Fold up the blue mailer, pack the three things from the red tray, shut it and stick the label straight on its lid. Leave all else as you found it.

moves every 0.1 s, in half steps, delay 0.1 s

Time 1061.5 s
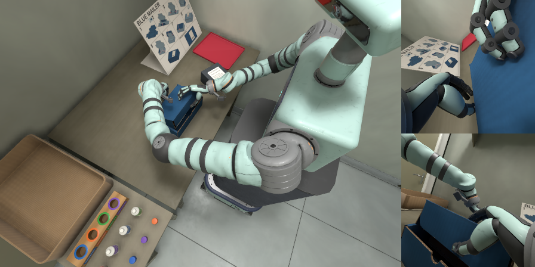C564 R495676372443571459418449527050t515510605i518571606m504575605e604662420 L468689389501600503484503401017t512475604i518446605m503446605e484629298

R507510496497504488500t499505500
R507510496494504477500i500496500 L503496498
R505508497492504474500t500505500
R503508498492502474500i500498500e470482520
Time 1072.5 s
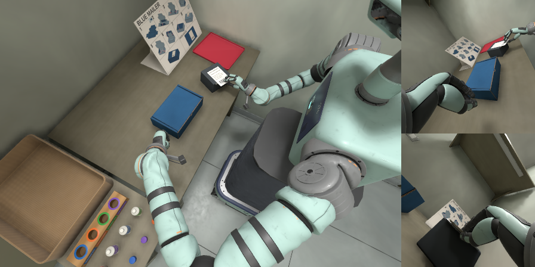C564 R545685412427550548458413527000t512534604i516545606m503546605e653658406 L479661316515596522525517405003t513468604i518453605m503453605e510609221

R503476501
R504468499
R509460496
R513448494
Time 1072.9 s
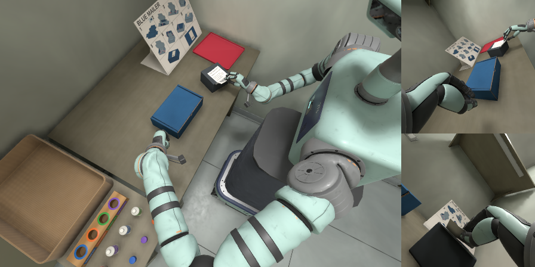C564 R546678412428550547458414528000t512535603i516543606m504544604e656656407 L479661316515596521525517405003t513468604i518453605m503453605e510609221

R512438492e514486514
R506436487499498503500e506488513
R495438482499498506500t501510496e496498505 L499498506
R471454471497496509500e471516496 L493502526498498497500
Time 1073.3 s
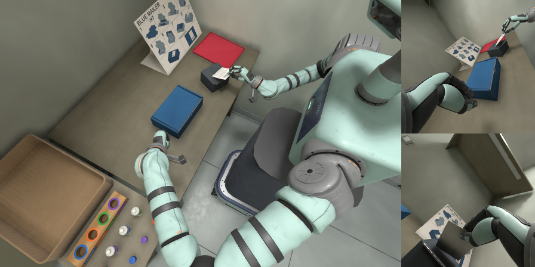C564 R547665409427550547459413528000t512535603i516543606m504544604e657654410 L479661316515596522525517405003t513468604i518453605m503453605e509609221

R445472460494494513500e443534487 L486508550496494491500
R427486455494492516500e426540479 L476512572495492489500
R418494453492492517500e418538475 L473516583494490487500
R417498452492490517500 L473516585494490487500
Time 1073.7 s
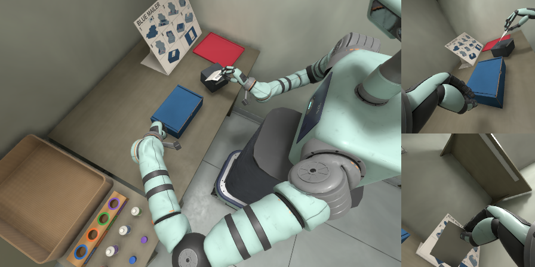C564 R531661399419543541468410530000t512535603i516543606m504544604e642662405 L474664331523595519532511406003t513468604i518453605m503453605e502614236

R417498452492490517500 L473514585494490487500
R419500451492490517500 L474512584495490489500
R419500451492490517500 L475512582493490490500
R420500452491490516500e412504469 L479512567494492492500
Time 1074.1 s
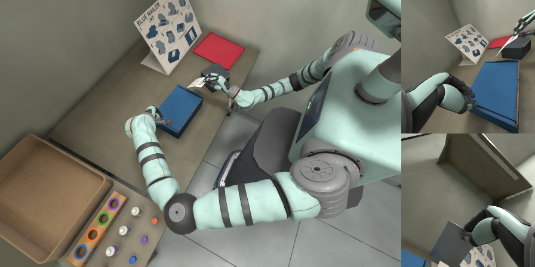C564 R512661388412534533478408534000t512535603i516543606m504544604e623667397 L468668349532593516539502408003t513468604i518453605m503453605e498617258

R423502453491492516500e415498470 L486508550497494495500
R436506451495494511500 L493502526499496498500
R452510450497496507500
R467512454
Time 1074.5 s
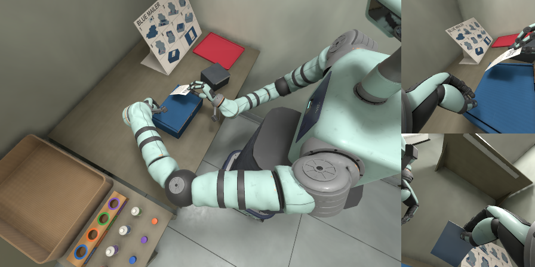C564 R496663376408526527485408537000t512535603i516543606m504544604e608667389 L465670356534593515541500409003t513468604i518453605m503453605e498618267

R478512459
R489506476
hold
hold
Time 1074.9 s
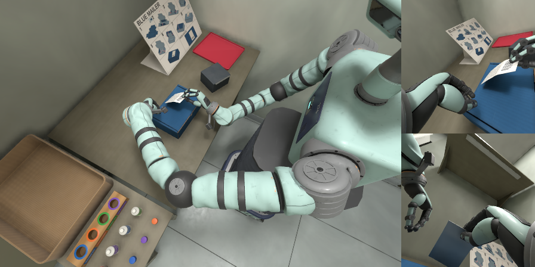C564 R493665371408527527485408537000t512535603i516543606m504544604e603667384 L465670356534593515542500409003t513468604i518453605m503453605e498618267

hold
R503498501
L503496501
hold
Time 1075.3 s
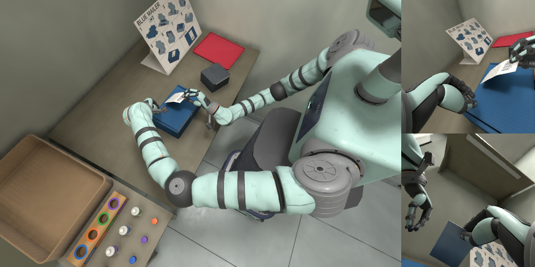C564 R493665371408527527484408537000t512535603i516543606m504544604e604667384 L465670356534593515542500409003t513468604i518453605m503453605e498618267

Rt500509497i500489496 L506496501
hold
hold
hold
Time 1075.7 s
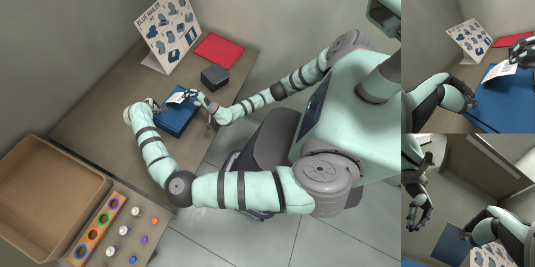C564 R493665371408527527484408537000t511534604i516541605m504544604e604667384 L466670356534593515542500409003t513468604i518453605m503453605e498618267

R498504501504494499500
R497510502512488499500t502511496i501491496 L504498502
R497514502510490501500 L512506518
R498516501504494499500 L523516535
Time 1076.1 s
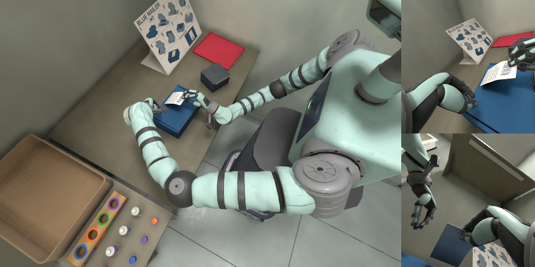C564 R492668371406525523482406531000t511534604i517541605m504545604e603666388 L467671358534593515542500409003t513468604i518453605m503453605e498619268

R503518498502496499500i500492497 L529522543500500500500
R508518497501498497500 L531522547
R509518496497500495500 L528518542
R511518495497500495500 L521514532
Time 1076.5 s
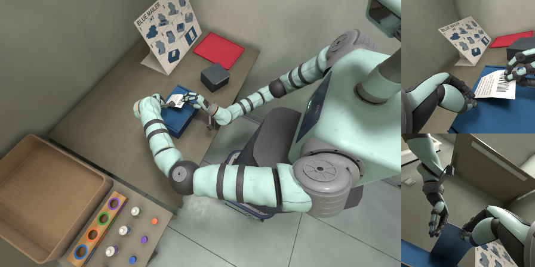C564 R493673371407528522479407531000t512534604i518541605m504545605e603666387 L473676369534593515541500409003t513468604i518453605m503453605e500622276

R510518493496500493500 L514508517
R508518494494500492500
R509518496495500489500
R509516496496500491500
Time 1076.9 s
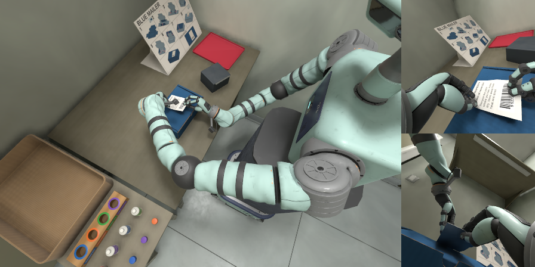C564 R495678370408535521474410534000t512534604i518541605m504545605e606667386 L474677370534593515542500409003t513468604i518453605m503453605e501622278

R506508498
hold
R502498499
hold
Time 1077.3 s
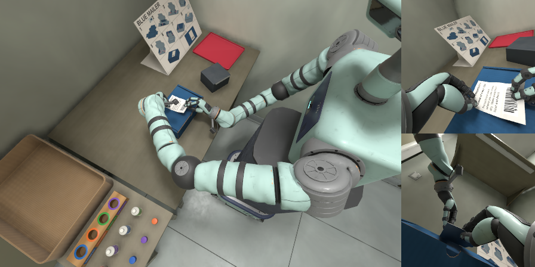C564 R495679369409536520472410535000t512534604i518541605m504545605e606668386 L474677370534593515542500409003t513468604i518453605m503453605e501622278

L504496502
R503496501500502500500 L508502509
R503496501500506500500 L513508516
R504496499500508500500 L514510517
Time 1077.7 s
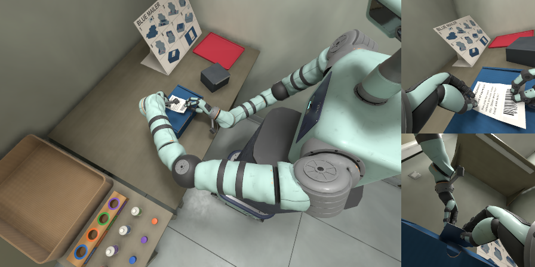C564 R496679369410536522473410535000t512534604i518541605m504545605e606668385 L475679372534593515541500409003t513468604i518453605m503453605e501623280

R504498499500506500500 L512510514
L508510509
L505510504
L503510501
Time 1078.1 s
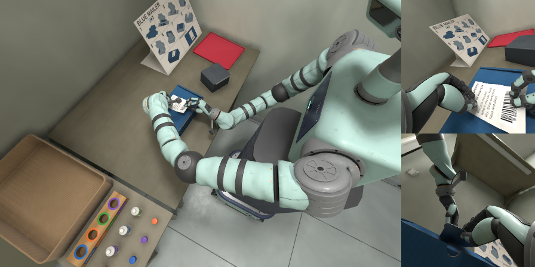C564 R496679369410537524473411536000t512534604i518541605m504545605e606668383 L476682374534593515541500409003t513468604i518453605m503453605e503625283

Rt503510496i499493497m500496498 L502508499
L503510498
L503512498
L502512496m500498502
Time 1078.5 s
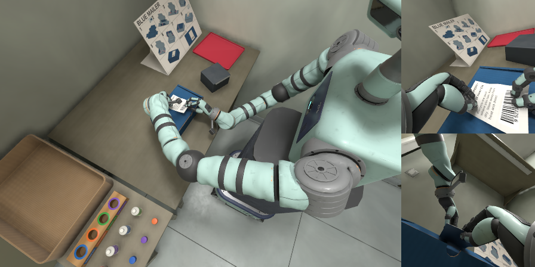C564 R496679370410536524473410536000t512533604i518540605m503544604e606668383 L476683375534593516542501409002t513468604i518453605m503455603e503625283

R500496500t502509497i500496499m500498499 Lm500497503
R500494500t501503499i500499500m500499500 Lm500496503
R498492501t500499500i500501500m500501500 Lm500495504
R499490503i500501500m500502500
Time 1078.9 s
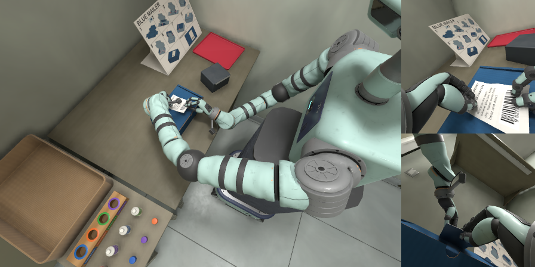C564 R496678370410536524474410536000t512533604i518541605m503545605e606668383 L476683375533593516542501409002t513468604i518453605m504455603e503626284

R499490503m500500499 Lm499494505
R499492503m500501500 Lm499493505
R499494503t500497500i500505501m500504500 Lm499493505
Rt500491500i500513500m500509501 Lm499492505
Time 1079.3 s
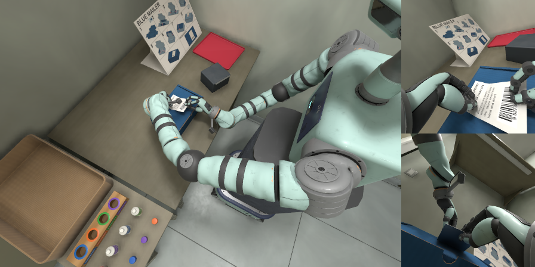C564 R496677370410536524473410536001t513530604i518540605m503546604e606668384 L476682375533593516542501409002t513468604i518453605m504455604e503625284

R502496499t500490500i500519500
Rt500490500i500513500 Lm499491505
R502498499t500493500i500506500 Lm499491506
R503498498i500499500 Lm499490506
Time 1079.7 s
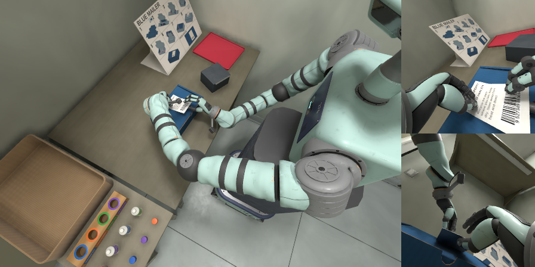C564 R496677370410536524473410536023t512519604i518556606m503554605e606668384 L476682375533593516542501409002t513468604i518453605m504455604e503625284

R503498498t501498500
R503496498t502500500 Lm499489506
R504496499t502502499 Lm499488506
hold
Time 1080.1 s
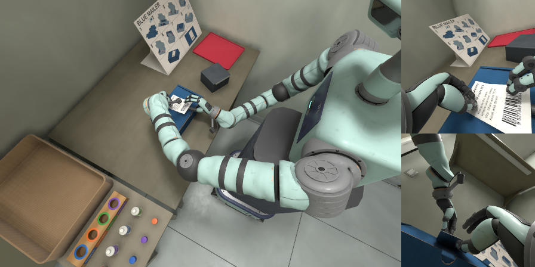C564 R496677370410536525474410536024t512517604i518554605m503554605e607668384 L476682375533593516542501409002t513468604i518453605m504455604e503625284

R503498498t502504499 Lm499487506
Lm499486506
Rt501504500
R503496498 Lm498485506
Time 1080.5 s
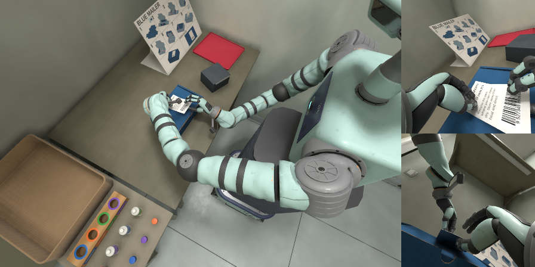C564 R496677370410536525474410536021t513521604i518554605m503554605e607668384 L476682375533593516542501409002t513468604i518453605m504455604e503625283

hold
Rt500502500 Lm498485506
Rt499502501 Lm499485506
hold
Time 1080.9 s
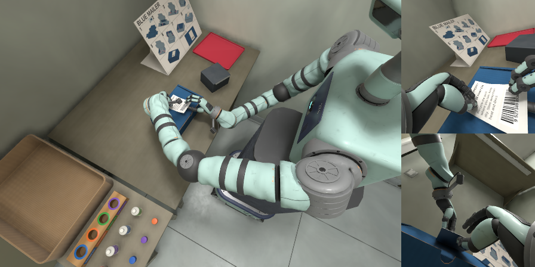C564 R497677370410536524474410536018t513523604i518554605m503554605e607668384 L476682374533593516542501409003t513468604i518453605m503454605e503625284

Lm499484506
R498500501 Lm499484507
R497500499
Lm498483507
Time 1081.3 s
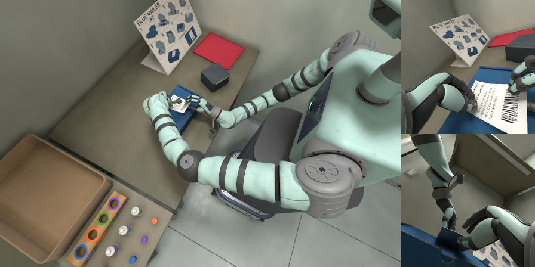C564 R497677370410536524474410536017t513524605i518554605m503554605e607668384 L476682374533593516542501409003t513468604i518453605m504454605e503625283

R498498501
hold
hold
Lm498482506
R507498500
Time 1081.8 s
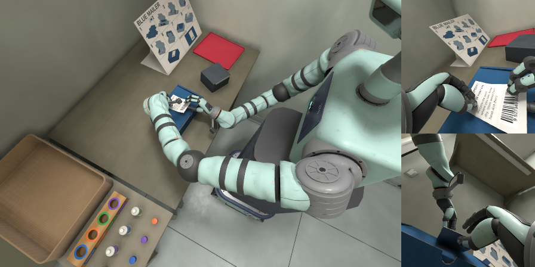C564 R496677370410536524474410536017t513524605i518554605m503554605e607668384 L476682374533593516542501409003t513468604i518453605m503454605e503625284

R521498496
R529496493
R532496493 Lm499481506
R527494494501498497500t500505500i500495500m500495500e523502513
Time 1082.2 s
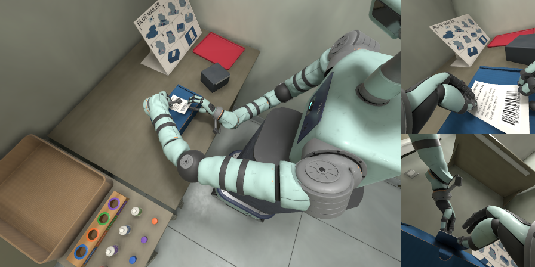C564 R501676369410536524473410536017t513524605i518554605m503554605e612669384 L476682374533593516542501409003t513468604i518453605m503454605e503625283

R519492497502494492500
R510490501503488483500t500502499i500499500m501500500 Lm499481507
R502490503506484477500t500507498i500497499m500499499
R498488504508482476500t500501500i500499500m501500500
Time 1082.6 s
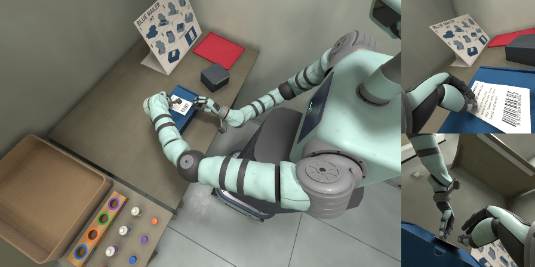C564 R505675368413547518460414530009t513529604i518551605m504552605e616669391 L476682374533593516542501409003t513468604i518453605m504453605e503625284

R498486504507480474500t500505499i500496499m500497500 Lm498481507
R498486504507478474500t501508497i500494498m500497499
R497486502507478474500t501512495i499492497m500495498 Lm498480507
R497486502508480473500t500496501i500502501m500500501
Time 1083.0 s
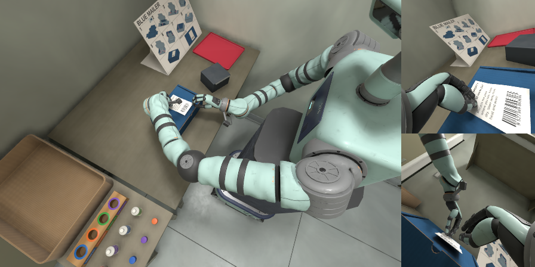C564 R505673368421560509442421519000t513535602i518546604m504549604e615664401 L476682374533593516542501409003t513468604i518453605m503453605e503625283

R497486502507480471500
R492488506507480474500m500502501
R484488508506482477500
R474486515504486481500e454450547
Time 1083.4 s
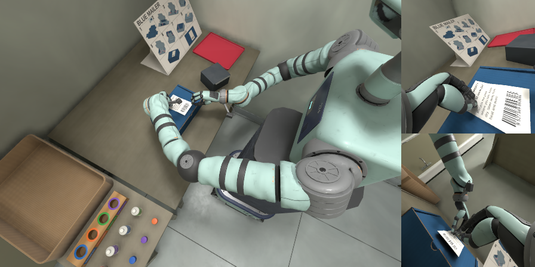C564 R504671368434575502425433505006t513530604i518548605m504549605e608655413 L476682374533593516542501409003t513468604i518453605m503453605e503625283

R465488523e461460531
R470492520e474480512
R485496510 Lm498479507
R497498502
